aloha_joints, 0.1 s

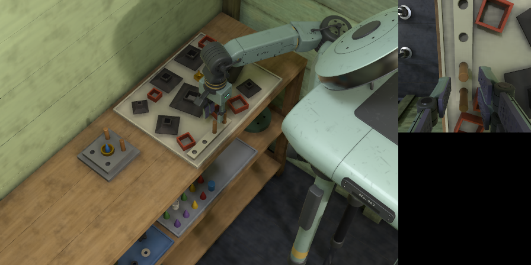R joints 65 94 -77 135 -78 96 -24, 556 17 862, 1 0 -100, 100 10 1, 32. Torso joints 613. Base. Camera -179 793 2247, 42 -41 -81, -70 -71 -1
[1.137, 1.639, -1.351, 2.363, -1.369, 1.670, -0.425, 0.26, 0.613, 0.000, 0.000, 0.000]

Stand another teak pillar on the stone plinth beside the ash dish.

[1.148, 1.657, -1.364, 2.368, -1.364, 1.649, -0.431, 0.26, 0.612, 0.000, 0.000, 0.000]
